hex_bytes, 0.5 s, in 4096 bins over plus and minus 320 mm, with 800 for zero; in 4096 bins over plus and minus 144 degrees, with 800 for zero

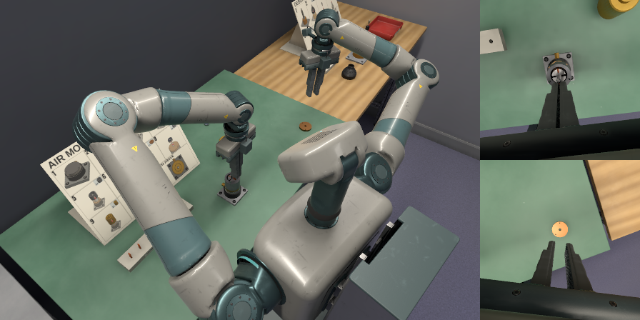R 272 766 1026, 0 100 0, 92 0 38, 19. L -6 821 685, 0 100 0, 59 0 81, 2. Camera 1802, 1 74 67, 100 -1 0

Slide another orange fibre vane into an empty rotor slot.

800800800800800800DA17FD7FE879800800800FF0
